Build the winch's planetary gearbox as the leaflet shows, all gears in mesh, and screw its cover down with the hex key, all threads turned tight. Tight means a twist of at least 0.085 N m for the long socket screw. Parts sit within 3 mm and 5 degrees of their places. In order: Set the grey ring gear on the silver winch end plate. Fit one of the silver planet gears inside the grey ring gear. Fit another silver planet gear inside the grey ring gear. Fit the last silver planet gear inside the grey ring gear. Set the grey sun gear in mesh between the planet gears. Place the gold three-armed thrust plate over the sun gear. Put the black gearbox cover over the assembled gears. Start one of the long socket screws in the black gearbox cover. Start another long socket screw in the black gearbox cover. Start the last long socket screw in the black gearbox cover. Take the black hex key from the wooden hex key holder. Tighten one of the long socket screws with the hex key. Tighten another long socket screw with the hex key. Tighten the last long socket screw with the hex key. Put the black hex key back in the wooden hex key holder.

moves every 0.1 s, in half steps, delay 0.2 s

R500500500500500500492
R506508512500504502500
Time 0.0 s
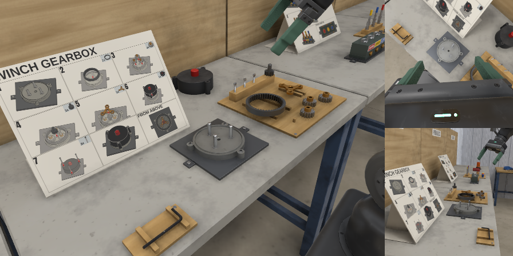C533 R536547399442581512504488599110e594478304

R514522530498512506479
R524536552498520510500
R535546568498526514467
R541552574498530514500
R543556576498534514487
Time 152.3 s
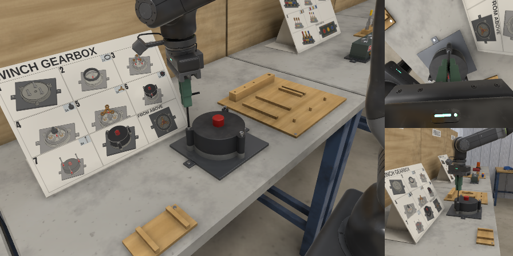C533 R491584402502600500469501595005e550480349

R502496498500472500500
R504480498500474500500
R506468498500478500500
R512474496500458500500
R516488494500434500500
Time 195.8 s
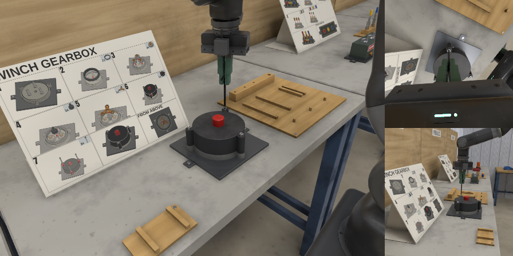C533 R516582424500600497600500491004e559479356

R502504498
R502504498500504500500
R502504498500510500500
R500504498500514500500
R502504498500510500500
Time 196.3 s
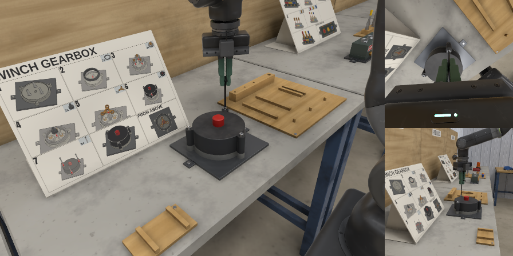C533 R516583424500600497600500498004e558480356

hold
hold
R500500498500550500500
R500500498500598500500
R500500498500612500500
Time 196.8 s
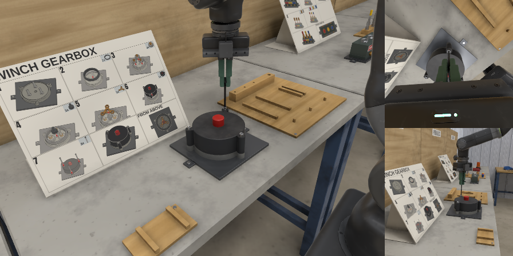C533 R516583424499600498599501487004e559480356

R502500498498614500500
R502500498498614500500
R502500498500614500500
R500500498500616498500
R500500498498616498500
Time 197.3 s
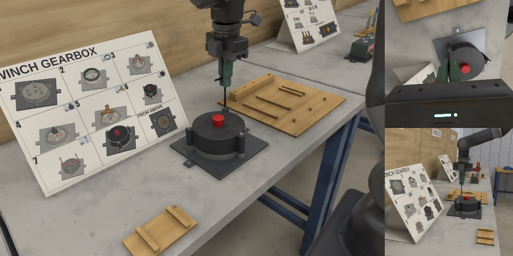C533 R516583424497600499536500407004e559479355

R500500498498614500500
R502500498500614500500
R502500498500614500500
R502500498500614500500
R502500498500616500500
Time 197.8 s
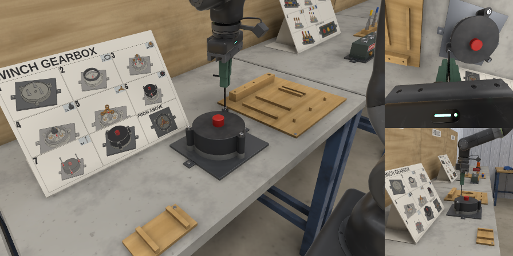C533 R516583424499600502425500434004e559479355

R502500498498616500500
R502500500498614500500
R502500498500614500500
R502500498500614498500
R502500498500614500500
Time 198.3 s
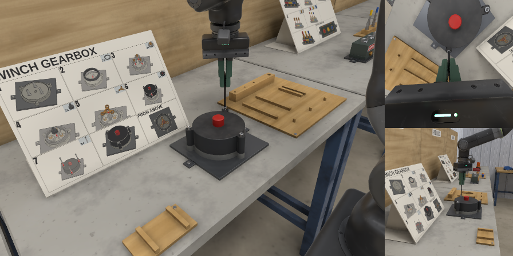C533 R516584424501600502403500526004e559479355

R502500498500616500500
R500500498500616500500
R500500498500614500500
R502500498500614500500
R502500498500614500500
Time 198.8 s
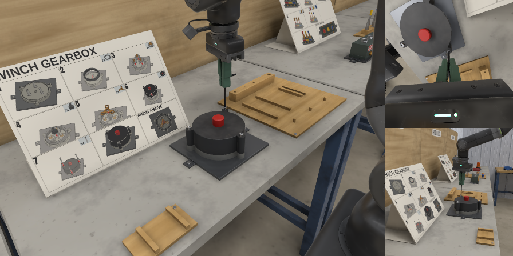C533 R516584424502600500480501598004e558480356

R502500498500606500500
R500496498500560500500
R500494498500512500500
R500490498500494500500
R502488498500486500500
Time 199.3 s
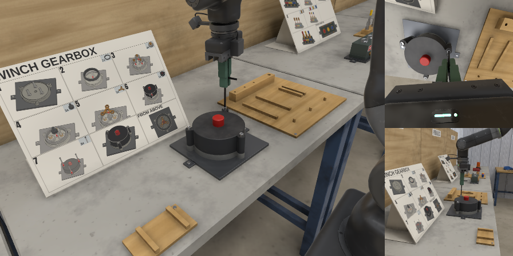C533 R516583424501600498557501582004e558480356

R502492498500452500500
R500496500500414500500
R500500500500398500500
R502500498500394500500
R502498498500394500500
